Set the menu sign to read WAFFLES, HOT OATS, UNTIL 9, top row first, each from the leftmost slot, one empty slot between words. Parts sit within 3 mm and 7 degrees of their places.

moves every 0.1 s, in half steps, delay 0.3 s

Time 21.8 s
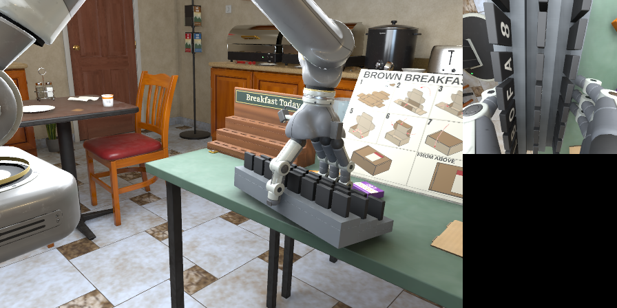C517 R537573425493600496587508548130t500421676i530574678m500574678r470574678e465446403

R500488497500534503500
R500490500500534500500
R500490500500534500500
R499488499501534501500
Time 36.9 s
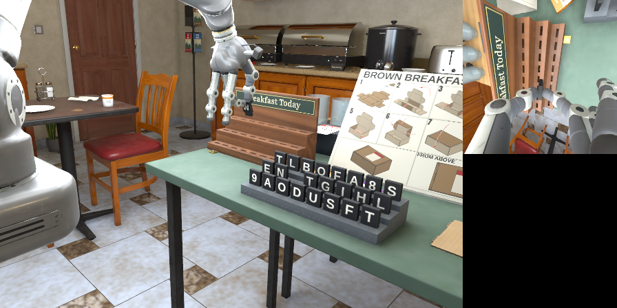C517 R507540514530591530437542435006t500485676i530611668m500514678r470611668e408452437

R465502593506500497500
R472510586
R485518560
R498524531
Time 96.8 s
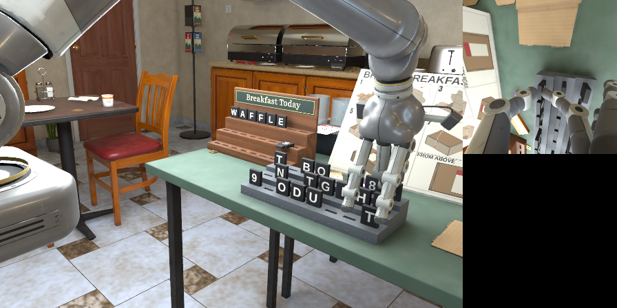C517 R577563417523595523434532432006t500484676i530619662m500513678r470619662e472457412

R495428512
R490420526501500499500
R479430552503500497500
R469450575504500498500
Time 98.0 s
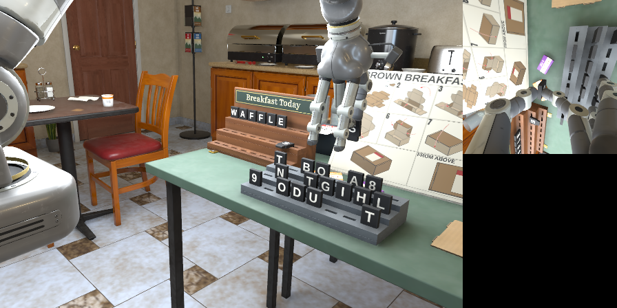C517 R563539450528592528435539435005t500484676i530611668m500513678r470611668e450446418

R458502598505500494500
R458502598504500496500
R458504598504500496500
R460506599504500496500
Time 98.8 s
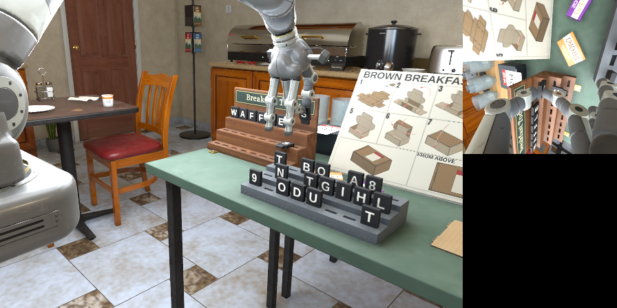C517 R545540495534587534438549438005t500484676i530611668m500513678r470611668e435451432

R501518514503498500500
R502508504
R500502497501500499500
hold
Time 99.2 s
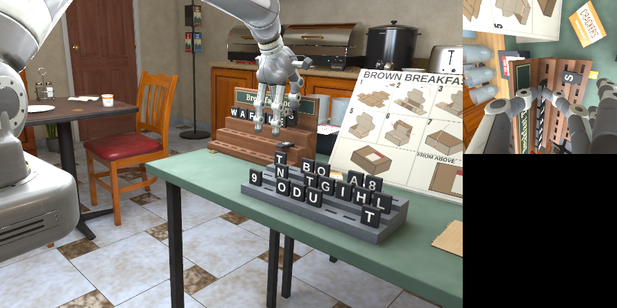C517 R540545509535587535439550439005t500484676i530611668m500513678r470611668e432457439

hold
hold
R501506501
R501512501499500501500
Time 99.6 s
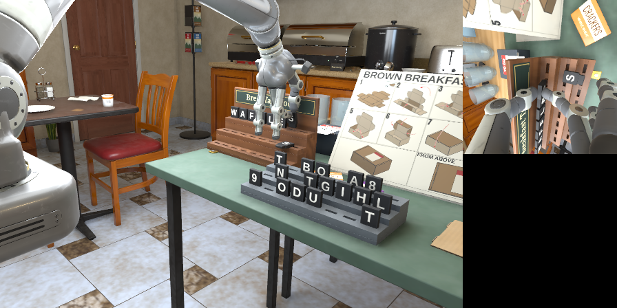C517 R540546509536586536439551439005t500484676i530611668m500513678r470611668e432457439

R500512500
R500508500
R500506500
R501506501
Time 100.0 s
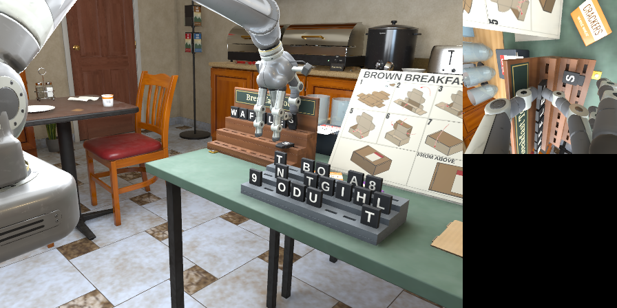C517 R540548509535587535439550439005t500484676i530611668m500513678r470611668e433458440

R501506501505502494500
R500504500510502490500
R499502499507500493500
Rt500503499
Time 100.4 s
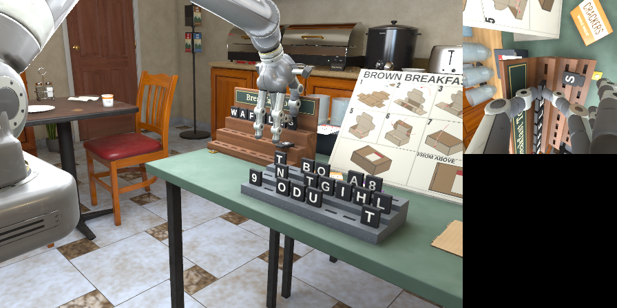C517 R541549510536586536439551439006t500484676i530611668m500513678r470611668e433459440

hold
Rt500502500i500514489m500501501r500514489
Rt500502499i500511492m500498499r500511492
Ri500504497m500498499r500504497
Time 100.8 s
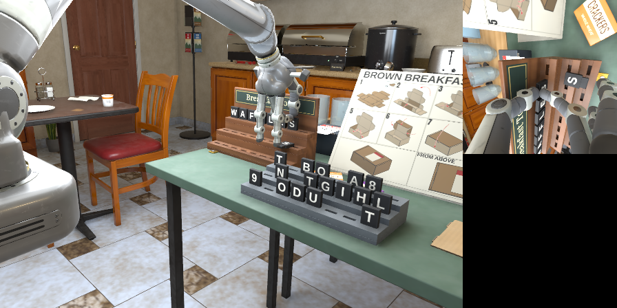C517 R541550510540583539441556442000t500487675i530611668m500509677r470611668e432456439

Rm500498499
R500500500503500497500t500497500i500498501m500503500r500498501
R500502500505500494500t500491501i500504496m500509501r500504496
R500502500505500494500t500489501i500507494m500512501r500507494
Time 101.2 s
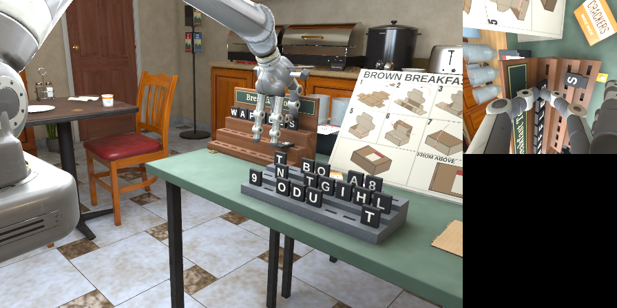C517 R541550509540583539441556441000t500488675i530620661m500509677r470620661e432456439

R501500501504500496500i500506495
R499494499t500494500m500506501
R497486494501500499500
R493478490t500496500
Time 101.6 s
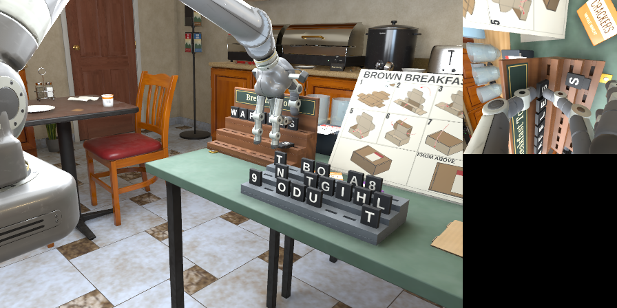C517 R541550510543580542443560443014t500480676i530622659m500517678r470622658e432455437

R491474483t500498500m500501500
R495472468499500501500
R502478448497500503500
R510490433496500504500
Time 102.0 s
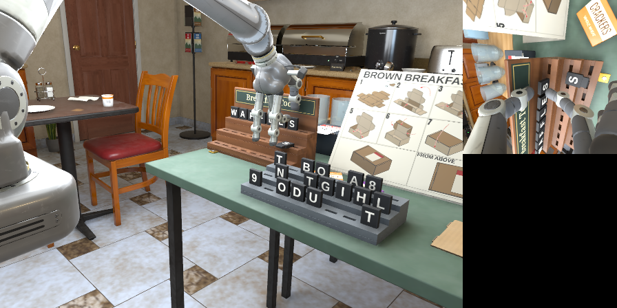C517 R539547508543579543444561444022t500476676i530624657m500521678r470624657e431453435

R517500420496500504500
R522508411495500506500
R525512406492500509500
R526516404490500510500
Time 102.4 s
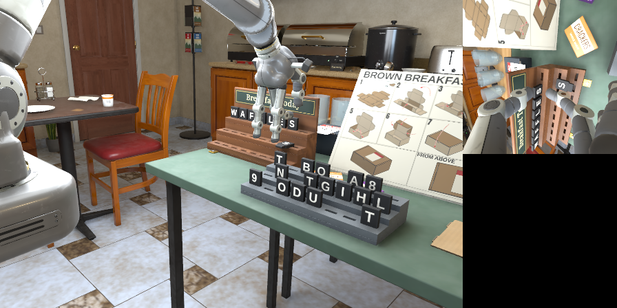C517 R541543496542581541443559443023t500476676i530624657m500522678r470624657e430447429

R528518406492498509500
R529518404492498509500
R528516403490500510500
R528518403490500510500
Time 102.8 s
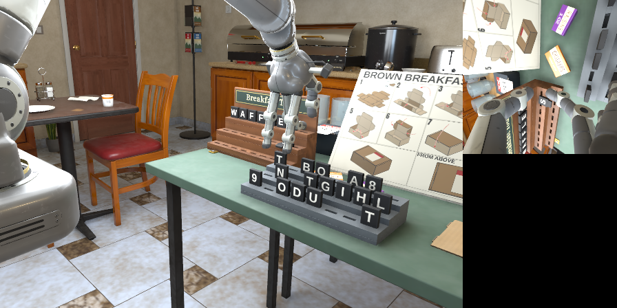C517 R546546474537586536440552439023t500476676i530624657m500522678r470624657e436443422

R529518404490500510500
R529518404492500509500
R526518404492500509500
R526518404492500509500
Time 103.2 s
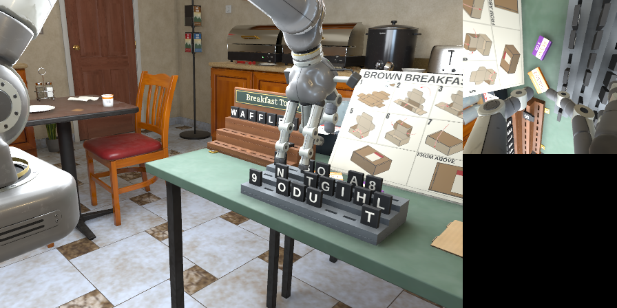C517 R551550455531589532437545436023t500476676i530624657m500522678r470624657e443442417

R528518406492500506500
R525522411493500504500
R520522426
R514522450499500501500
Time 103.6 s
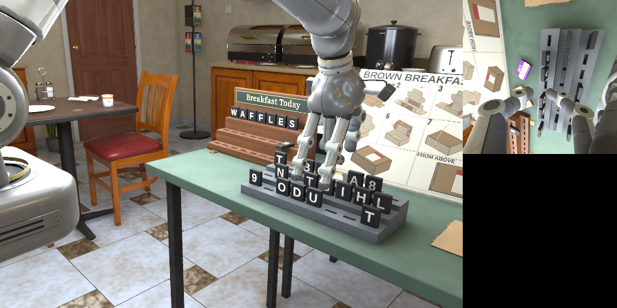C517 R558554431525594525434535433023t500476676i530624657m500522678r470624657e452444413

R508520474
R503514491
R500506497
hold
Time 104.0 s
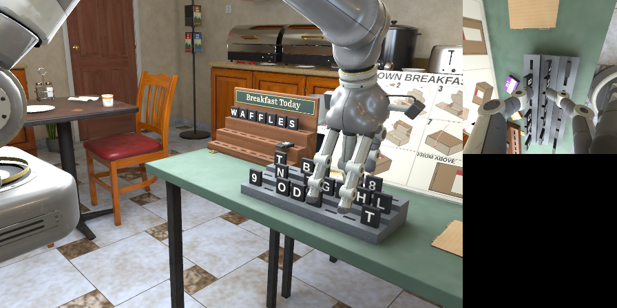C517 R562559417523595523434533432023t500476676i530624657m500522678r470624657e460446410

R500500500
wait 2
R500514500t500505500m500495500
R500528500
R500528500m500495500
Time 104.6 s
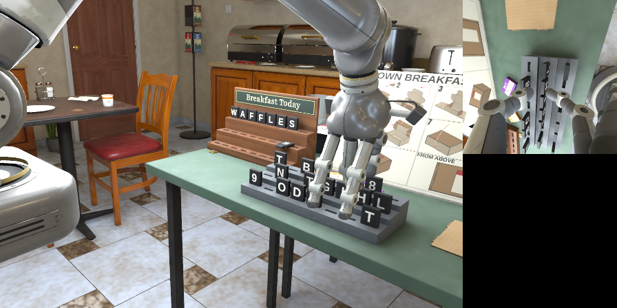C517 R562561416523595523434533432023t500476676i530624657m500522678r470624657e461447410

R500518500t500505500m500494500
Rt500505500m500495500
Rt500505500m500495500
Rt500505500m500494500
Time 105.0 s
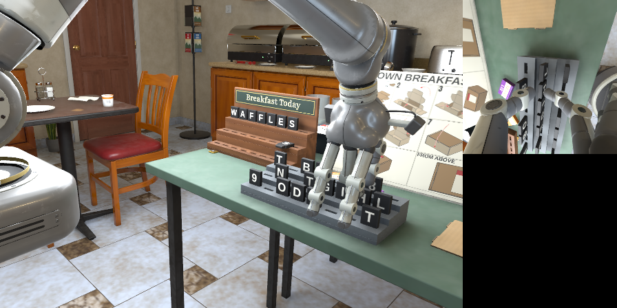C517 R562565416523595523434532432015t500480676i530624657m500518678r470624657e463448410

Rt500502499i500499501m500495498r500499501
Ri500495504m500495497r500495504
Ri500494505m500495497r500494505
Ri500493506r500493506
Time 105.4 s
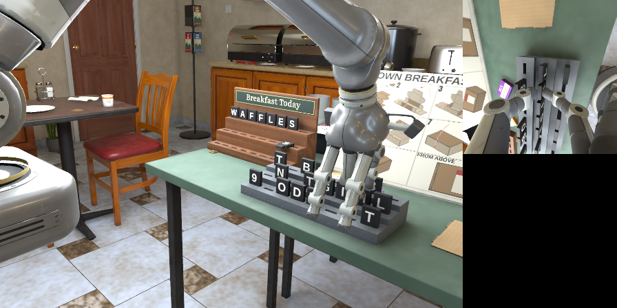C517 R562566416523595523434533432007t500483676i530624657m500514679r470624657e463449411

R500492500i500494505r500494505
R500480500i500494505m500496499r500494505
R500462500i500494504r500494504
R499446504
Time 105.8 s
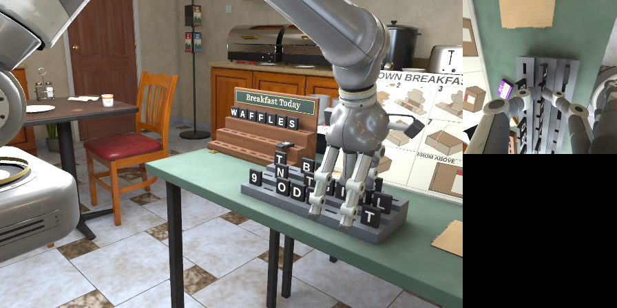C517 R562566416523595523434532432007t500483676i530619661m500513678r470619661e463449411

R493432510
R487424523t500503499i500499501r500499501
R475432548
R461450571
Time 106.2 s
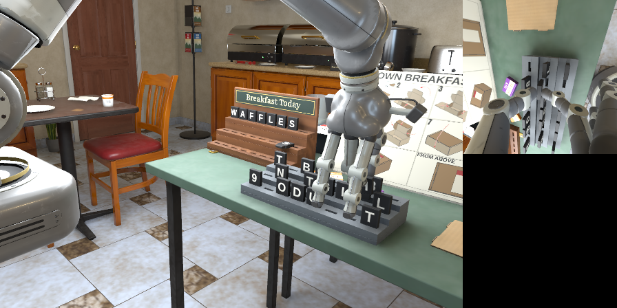C517 R562558416523594523434533432006t500483676i530612667m500513678r470612667e460446409

R452474587
R450492592
R448502594
R448506594
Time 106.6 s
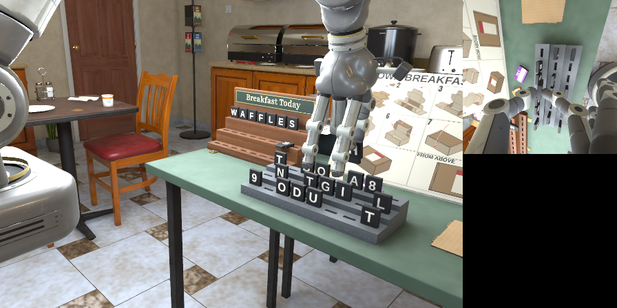C517 R558545424523594523434533433006t500483676i530611667m500513678r470611668e449440409

R448506594
R450506592
R448506594
R448506594503500500500
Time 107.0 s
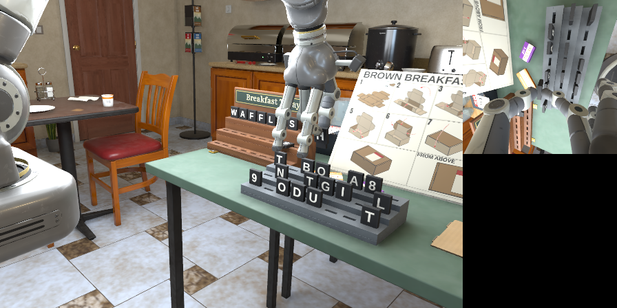C517 R545543447523595523434533433006t500483676i530611668m500513678r470611668e440440415

R450506592
R450506592
R448504594500500500500
R447506592
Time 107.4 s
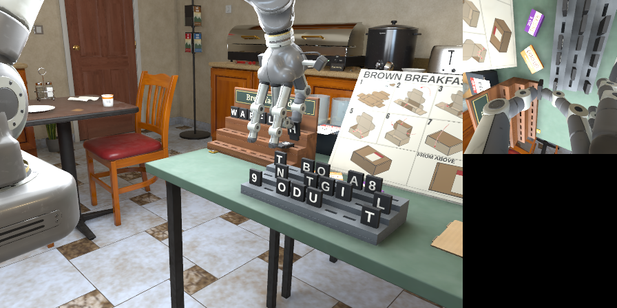C517 R535544466523595523434533433006t500483676i530611668m500513678r470611668e431442421

R448506594501500499500
R450506592
R450504592
R448504594
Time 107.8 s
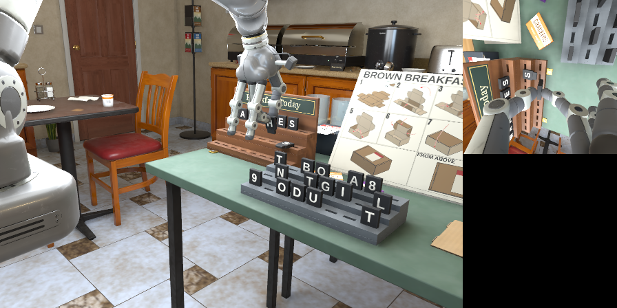C517 R522546489523594523433533433006t500483676i530611668m500513678r470611668e424446429

R448506594
R450506592
R450508592
R451510591
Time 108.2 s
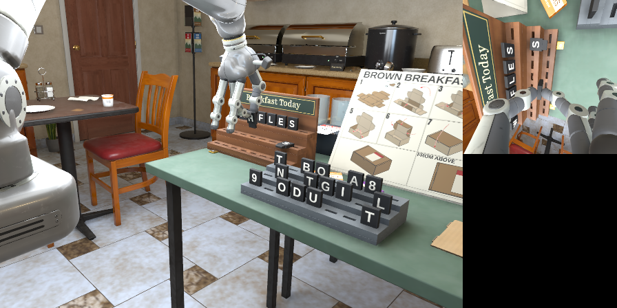C517 R512547508524594524433533433006t500483676i530611668m500513678r470611668e418453438

R454514588
R460520581
R477526557
R493528531503500500500
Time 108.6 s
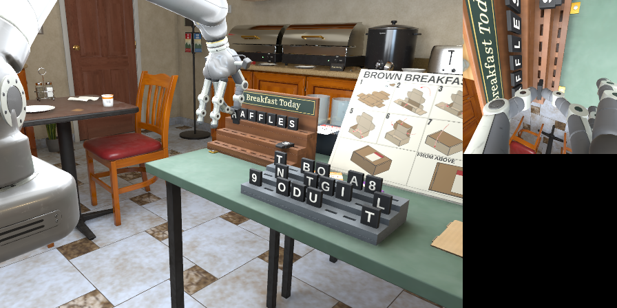C517 R500548529524594523433533433006t500483676i530611668m500513678r470611668e414464447

R500518511
R503508503
hold
hold
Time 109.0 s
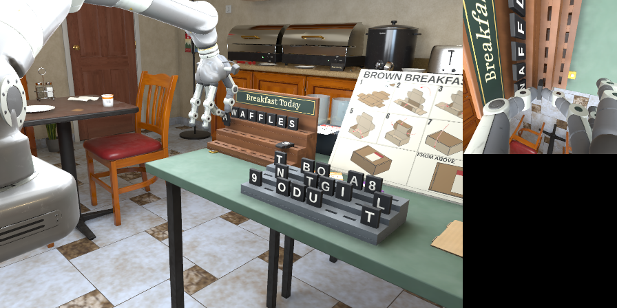C517 R493554544524594523433533433006t500483676i530611668m500513678r470611668e414473453

hold
hold
R496504496499502501500
R493508493
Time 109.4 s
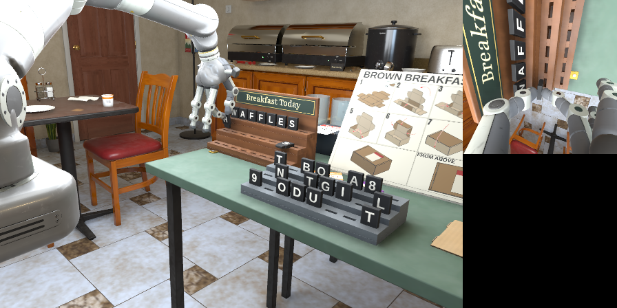C517 R493555545524594524433534434006t500483676i530611668m500513678r470611668e415474453

R496510496497500500500
R499506499
R500506500
R500506500
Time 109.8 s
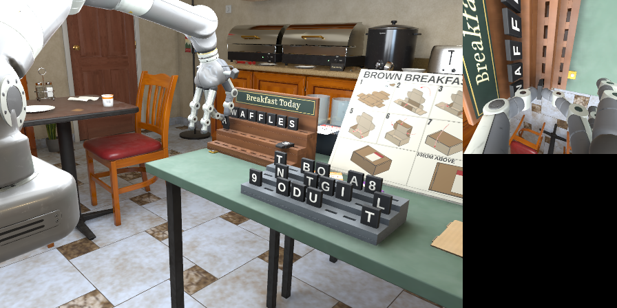C517 R492557544523594523433533434006t500483676i530611668m500513678r470611668e414474453

R500506500
R501506501
R504504504504500496500
R507504507507500493500
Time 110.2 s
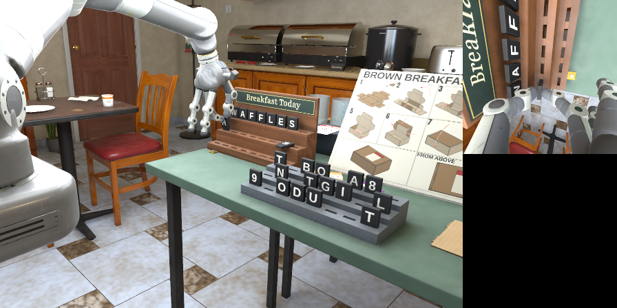C517 R492558544523595523433532433006t500483676i530611668m500513678r470611668e414475454

R504502504505500494500
hold
hold
hold
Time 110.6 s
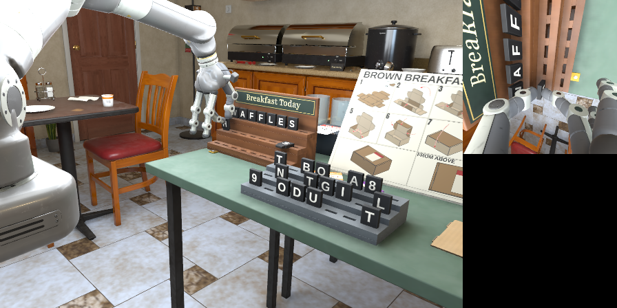C517 R493559545526593525434537434006t500483676i530611668m500513678r470611668e413475454

hold
R500502500t500501500m500499500
Rt500499500m500501500
Rt500498500m500502500
R500496497t500496500m500504500
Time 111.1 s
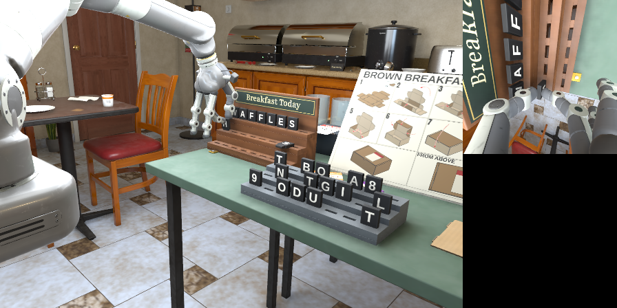C517 R493559545527593526434537435006t500483676i530611668m500513678r470611668e412475454

R497490494t500494500m500505500
R493480490t500493500i500507495m500508500r500507495
R492470485t500496500i500510492m500506500r500510492
R502468469i500511492r500511491
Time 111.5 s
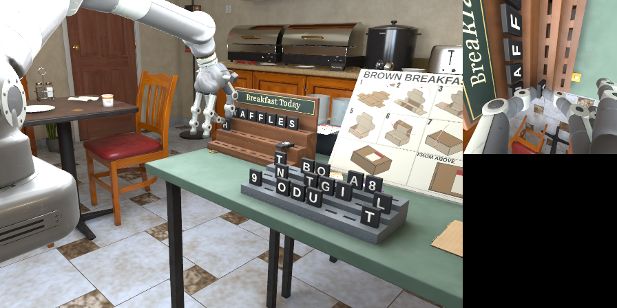C517 R493559545527593526434537435009t500482676i530611668m500514678r470611668e412474453

R512472451i500508494r500508493
R527480435i500505496r500505496
R538488424499500501500i500502498r500503498
R548496416
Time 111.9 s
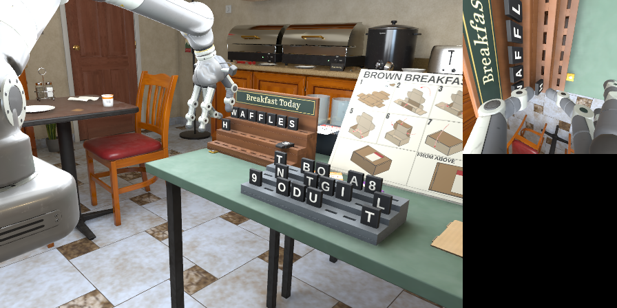C517 R493553539527593526434538435022t500477676i530621660m500522679r470620660e410469450

R553500410499500501500i500502498
R556502407i500504496
R555502409499500501500
R555504409497500503500i500504496
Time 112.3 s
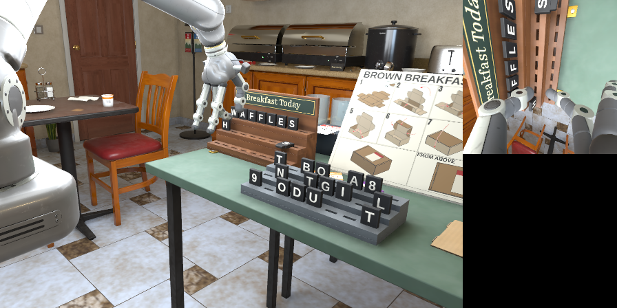C517 R502551522526593526434537435022t500476676i530622660m500522679r470625657e411459443

R555504409i500504496
R556504410497500500500
R556504410497500500500
R555504409497500503500
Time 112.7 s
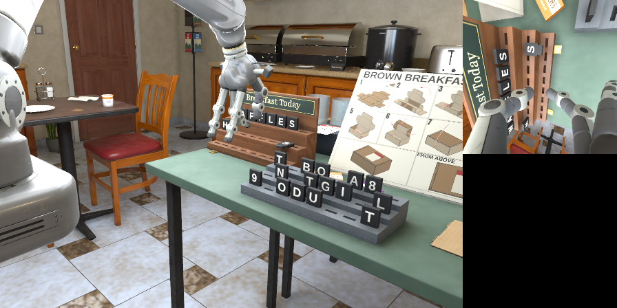C517 R514551501525593526434536434022t500476676i530622660m500522679r470624657e418451436

R555502409
R556504407499500501500
R556504410
R556504410499500501500
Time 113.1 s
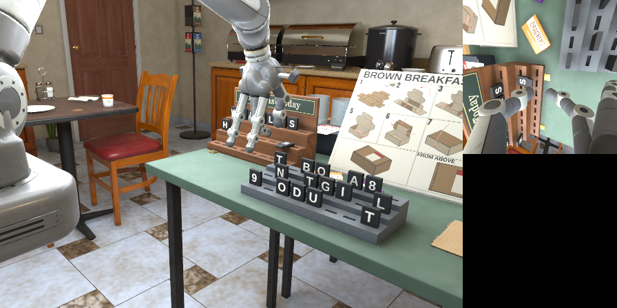C517 R527552481524594524434534433022t500476676i530622660m500522679r470624657e427446429

R555504409
R552508412
R548512422497500500500
R533514444
